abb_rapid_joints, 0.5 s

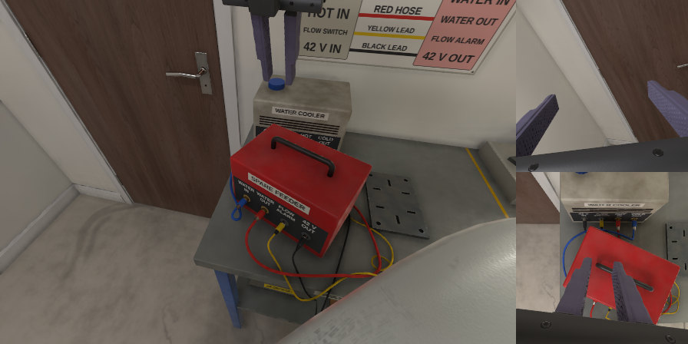R joints 133 41 -106 98 -77 103 102, 475 -266 1192, 21 -26 -94, -77 -63 0, 30. L joints 79 70 -11 137 -108 91 28, 424 291 1395, 98 -13 -15, -17 -93 -31, 128. Torso joints 393. Base. Head -29 46. Camera 140 -39 1363, 61 -34 -72, -48 -87 0
T_ROB_R: MoveAbsJ [132.6,40.9,-106.3,97.6,-76.6,103.1,101.7], vmax, fine, tool0;
T_ROB_R: g_MoveTo 29.9;
T_ROB_L: MoveAbsJ [79.5,69.6,-10.9,136.7,-108.0,90.9,27.8], vmax, fine, tool0;
T_ROB_L: g_MoveTo 128.0;
Set_torso [392.8];
Set_base [0.0,0.0,0.0];
Set_head [-29.0,46.0];

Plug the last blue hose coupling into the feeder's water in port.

Stop;
